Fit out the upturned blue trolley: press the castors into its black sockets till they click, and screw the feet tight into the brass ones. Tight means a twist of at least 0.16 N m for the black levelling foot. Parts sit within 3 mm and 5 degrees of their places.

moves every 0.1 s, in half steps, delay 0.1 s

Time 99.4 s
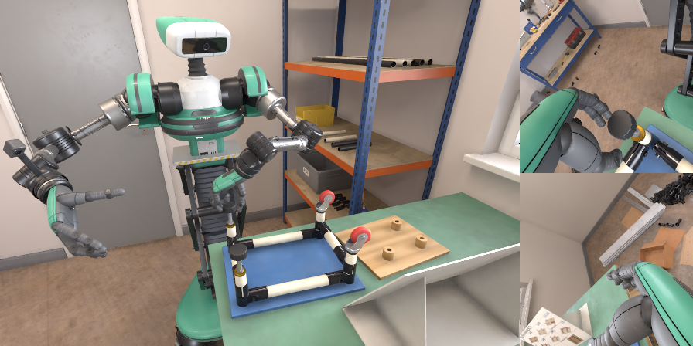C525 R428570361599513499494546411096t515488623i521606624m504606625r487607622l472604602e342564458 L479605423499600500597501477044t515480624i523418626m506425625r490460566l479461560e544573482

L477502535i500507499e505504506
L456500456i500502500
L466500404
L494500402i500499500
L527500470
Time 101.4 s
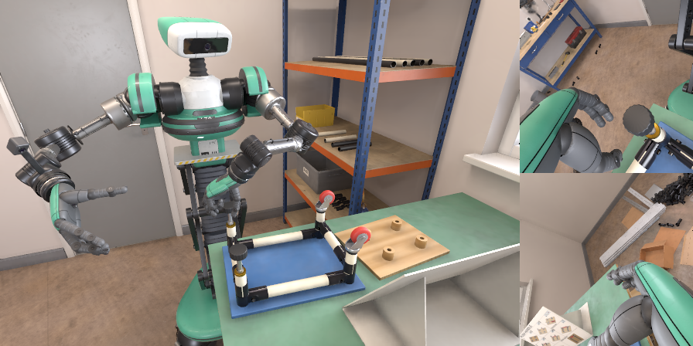C525 R429570361599513499494545411096t515488623i521606624m504606625r487607622l472604602e342564458 L475605415500600500597500477040t515481624i524426625m507426625r490460566l479461560e538571476

L535500599
L505502600
L476502537i500508499
L456500458i500502500
L467500405
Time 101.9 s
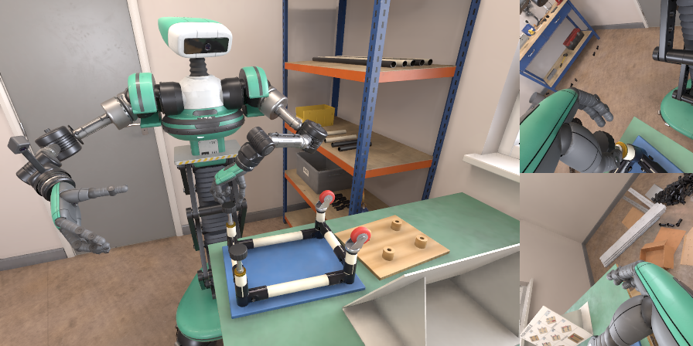C525 R430569362599513499494545411096t515488623i521606624m504606625r487607622l472604602e342564458 L477605431500600499597500477040t515481624i524426625m507426625r490460566l479461560e549575488

L494500402t498498500
L526500467t497495500e501484491
L549498545t500499500
L536500597
L510502603t500503500i501501500m500497500
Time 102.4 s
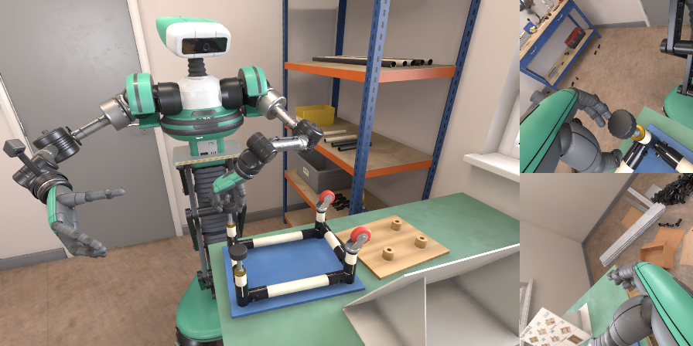C525 R428570360599513499494545411096t515488623i521606624m504606625r487607622l472604602e342564458 L479606423500600500597500477044t515481624i523418626m506425625r490460566l479461560e545572482

L498502550501498498500t500503500i500503499
L492502484501494498500i500499500
L487504449502492501500i500499500
L486504451502486501500
L493500473500454500500
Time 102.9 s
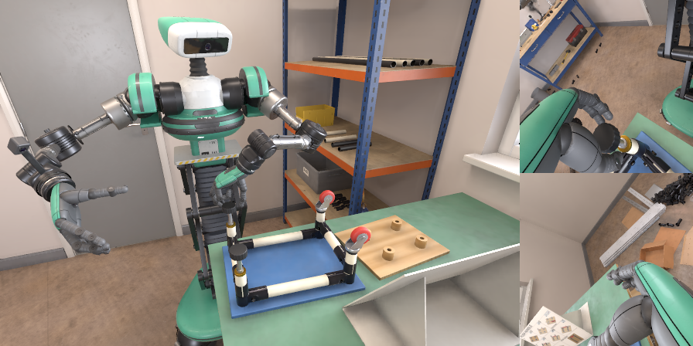C525 R429570361599513499494545411096t515488623i521606624m504606625r487607622l472604602e343564458 L478606427500600500598500482046t515484624i524423626m507423625r490460566l479461560e548575487

L499500494498418499500
L504498505498398499500
L503498507499394502500
L498500503499396502500
L494502501500396500500
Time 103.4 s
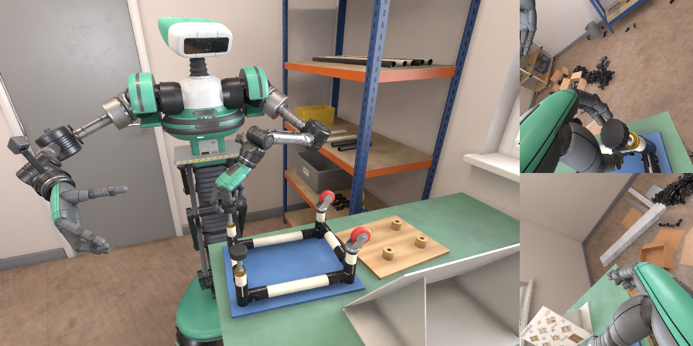C525 R429569362599513499494545411096t515488623i521606624m504606625r487607622l472604602e342564458 L478606425500600500583500555046t515484624i524423626m507423625r490460566l479461560e554577495

L496500499500396500500
L497500500499402502500t500497500i500503500m500503500
L499500502499438502500t500491500i500509500m500508500
Lt501496500i500502500m500501500
L500500500501500498500t502484497i499505499m500505498r500499498l500499498
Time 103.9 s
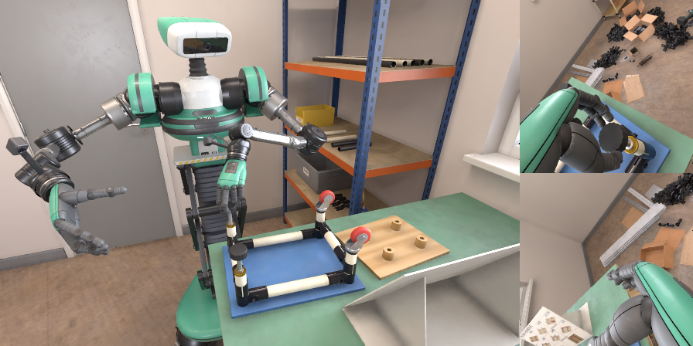C525 R429569361599513499494545411096t515488623i521606624m504606625r487607622l472604602e342564458 L477606425499600500525501597039t514482625i524428626m507428625r490460566l479461560e551582497

L501500498501506498500t503470491i499510497m499510496r500500497l501500497
Lt505460485i498517495m499516494r500500497l501499497
Lr500500497l501499497
L498498496t504459483i498520494m500517494r500500497
Lr500500497l500500498
